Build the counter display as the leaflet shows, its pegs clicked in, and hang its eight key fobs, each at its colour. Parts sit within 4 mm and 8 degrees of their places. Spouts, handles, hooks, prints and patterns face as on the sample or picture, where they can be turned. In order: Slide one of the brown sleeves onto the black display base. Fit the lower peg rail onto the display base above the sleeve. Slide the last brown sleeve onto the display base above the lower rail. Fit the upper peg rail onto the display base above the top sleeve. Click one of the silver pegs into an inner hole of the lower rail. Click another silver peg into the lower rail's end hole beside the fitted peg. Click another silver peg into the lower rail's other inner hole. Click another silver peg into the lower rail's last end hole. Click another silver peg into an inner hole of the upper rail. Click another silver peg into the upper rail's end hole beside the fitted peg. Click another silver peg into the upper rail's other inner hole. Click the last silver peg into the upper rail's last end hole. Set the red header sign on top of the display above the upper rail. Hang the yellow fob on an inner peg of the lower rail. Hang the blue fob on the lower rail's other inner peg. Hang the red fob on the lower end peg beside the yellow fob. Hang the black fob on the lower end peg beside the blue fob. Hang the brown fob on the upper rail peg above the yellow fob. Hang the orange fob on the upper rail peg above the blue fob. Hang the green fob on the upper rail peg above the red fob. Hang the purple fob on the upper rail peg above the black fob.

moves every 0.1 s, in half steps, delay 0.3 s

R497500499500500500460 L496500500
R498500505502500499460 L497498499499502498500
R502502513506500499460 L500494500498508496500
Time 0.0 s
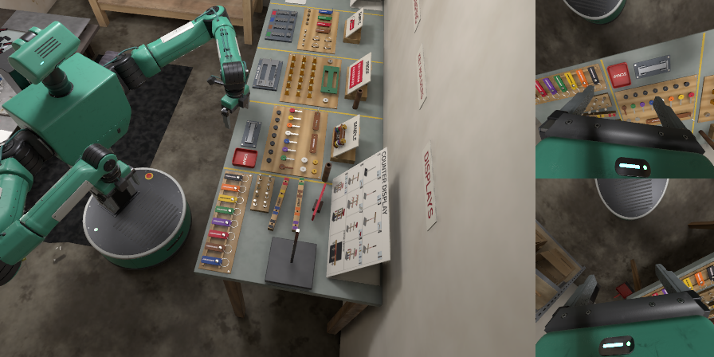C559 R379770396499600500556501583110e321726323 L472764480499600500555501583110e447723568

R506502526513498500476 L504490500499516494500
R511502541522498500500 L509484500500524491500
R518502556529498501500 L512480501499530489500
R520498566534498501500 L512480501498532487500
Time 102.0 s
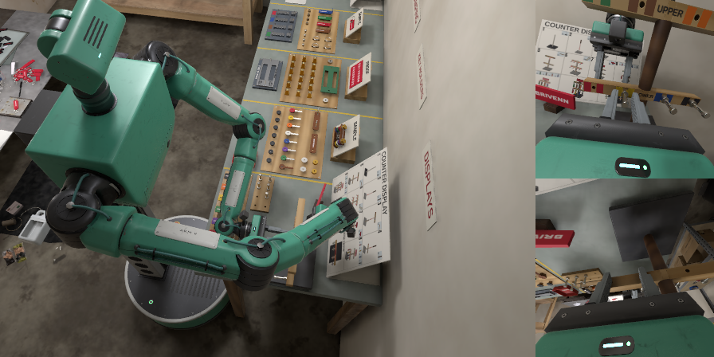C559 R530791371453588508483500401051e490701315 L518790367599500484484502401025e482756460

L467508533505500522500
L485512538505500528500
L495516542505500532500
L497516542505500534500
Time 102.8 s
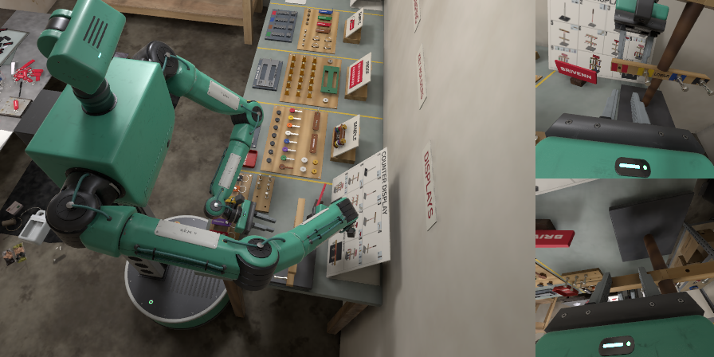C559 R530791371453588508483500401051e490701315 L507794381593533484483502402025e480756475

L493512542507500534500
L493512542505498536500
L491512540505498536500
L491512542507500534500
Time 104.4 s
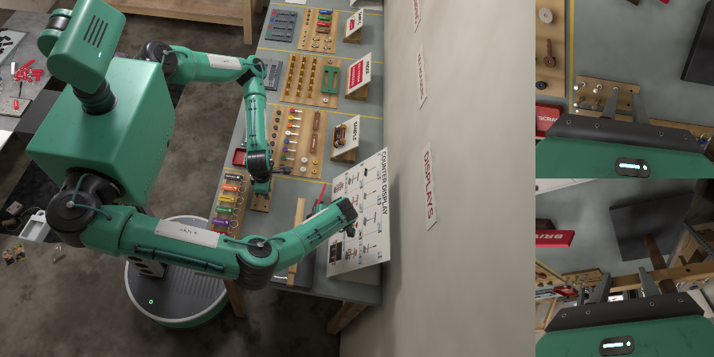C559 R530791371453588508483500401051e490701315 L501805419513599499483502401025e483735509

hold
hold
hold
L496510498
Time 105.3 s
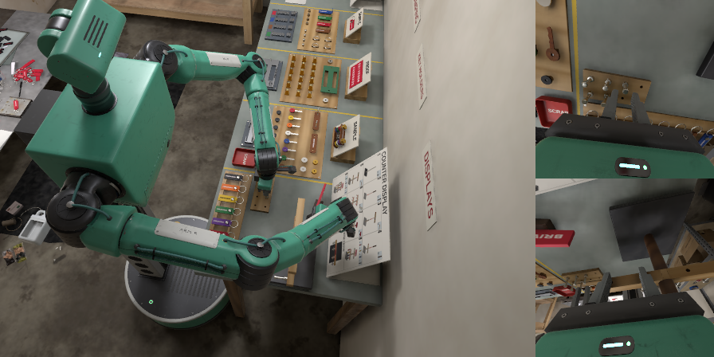C559 R530791371453588508483500401051e490701315 L500808423500600501483501401025e482733511

L498522498
L496510498
hold
hold
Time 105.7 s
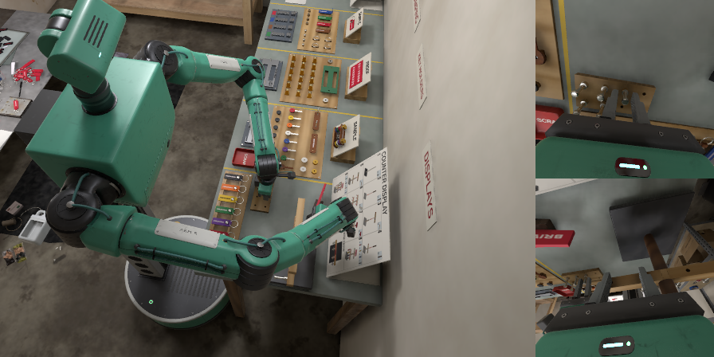C559 R530791371453588508483500401051e490701315 L500818423500600501483501401025e481737509

L498498500500500500476
hold
hold
hold
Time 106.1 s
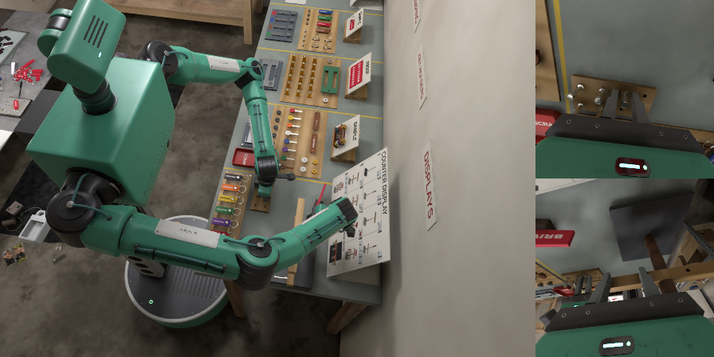C559 R530791371453588508483500401051e490701315 L500819423500600501483501401025e481737509

L498496498
L498486498
L500474498500500498500
L502466490498500490500
L503464480495500480500
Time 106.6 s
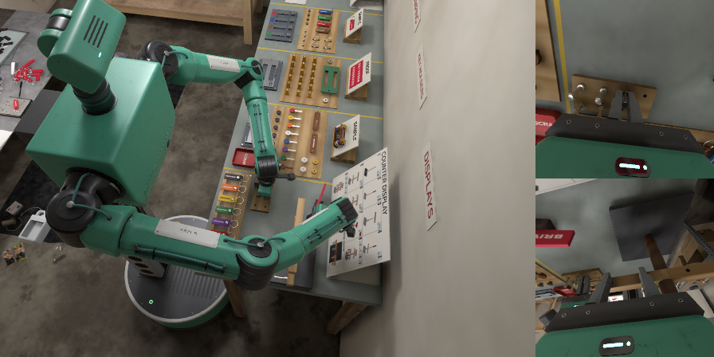C559 R530791371453588508483500401051e490701315 L500819423500600501483501401010e481737509

L505470472495500472500
L507478468495500466500
L509484466495500464500
L509484468495500462500
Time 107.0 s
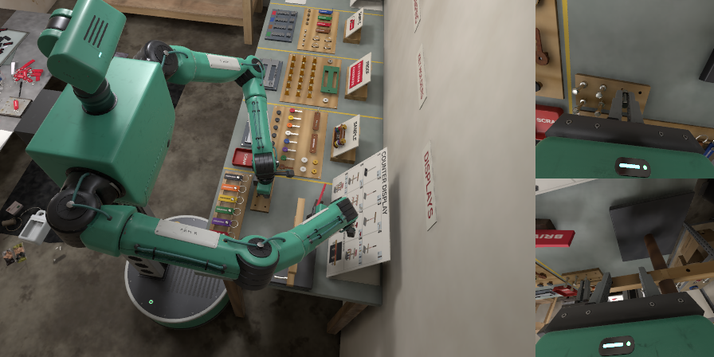C559 R530791371453588508483500401051e490701315 L501813421507600500483501401010e481736510

L507482468493500462500
L507480466493500464500
L507482468495500464500
L509482468495500462500
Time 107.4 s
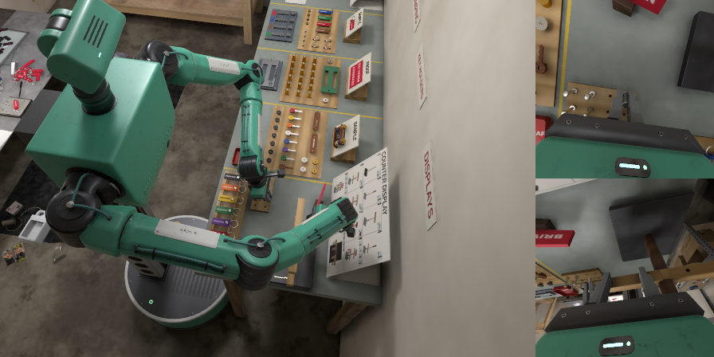C559 R530791371453588508483500401051e490701315 L503809414534594496483502401010e481739507

L507480468493500462500
L505480466493502462500
L507478468495502462500
L507478468495500464500
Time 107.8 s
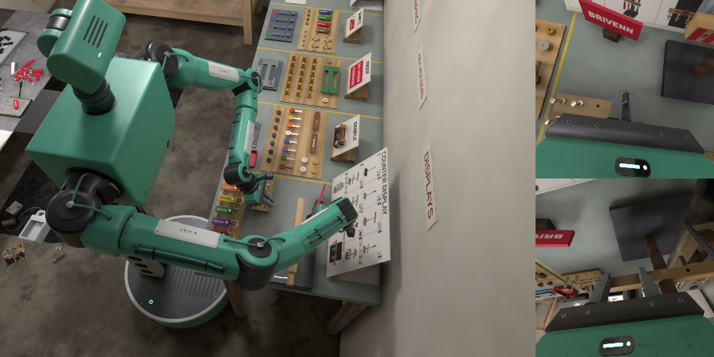C559 R530791371453588508483500401051e490701315 L506805407558581492483502401010e479745502

L505478468493500464500
L503478468493500462500
L503478470493500462500e501516464
L503476468493500464500
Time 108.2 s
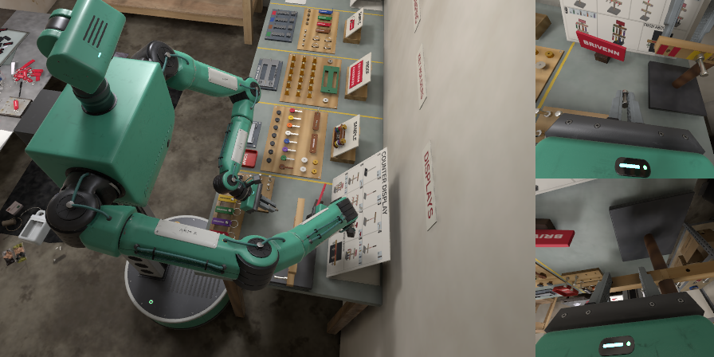C559 R530791371453588508483500401051e490701315 L507801400578561488483503401010e477750496

L503476468495500464500
L503478468495500464500
L503476470493500464500
L505478472495500466500
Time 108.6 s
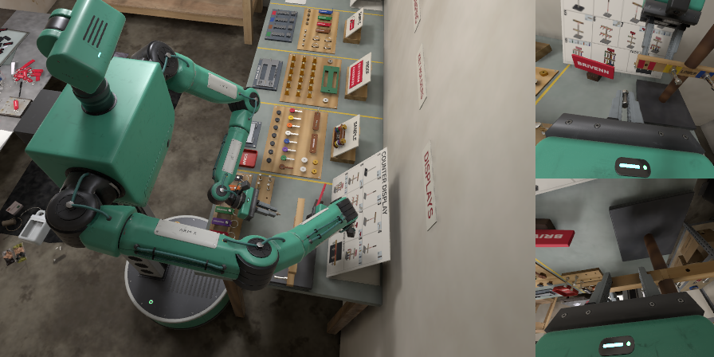C559 R530791371453588508483500401051e490701315 L509796393592536485483502401010e477754488

L517482473495500472500
L529486479497500482500
L534492487498500492500e518490483
L528498493
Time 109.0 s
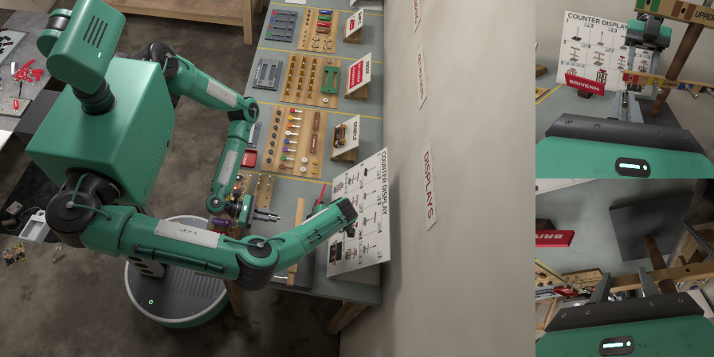C559 R530791371453588508483500401051e490701315 L510791386598509484484503401010e476758480

L514498496
hold
L498498500
hold
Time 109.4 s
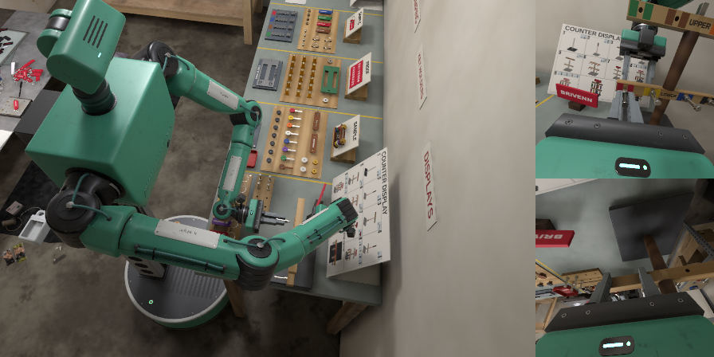C559 R530791371453588508483500401051e490701315 L517790383599500484484502401010e479757476

hold
hold
hold
L498498498500502496500
R498498498 L500498498500502494500
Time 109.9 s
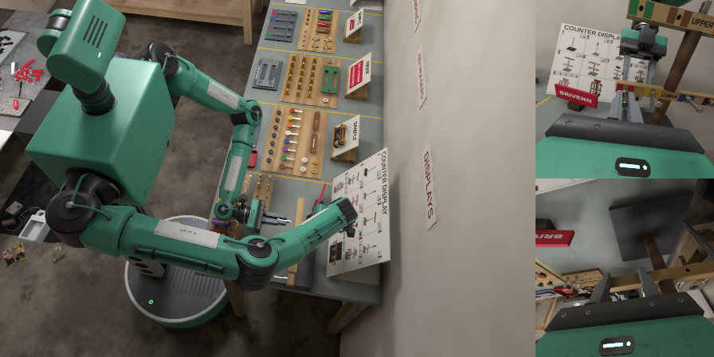C559 R530791371453588508483500401051e490701315 L518790383599501484484502401010e479756476

L504498498500502496500
L506498498
L506498498
L508498498
